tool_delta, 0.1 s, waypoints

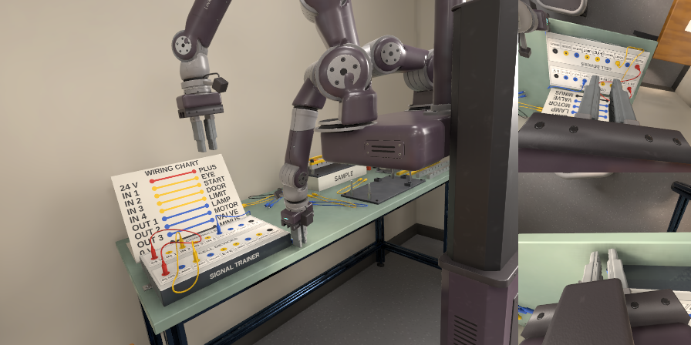R 78 405 788, 2 98 19, -74 14 -66, 14. L -136 68 671, 1 100 1, -82 1 -58, 18. Base. Camera 1240, -3 22 98, 99 12 0

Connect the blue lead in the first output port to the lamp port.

R500500500499500501489 L500500500500500501501 B500500500
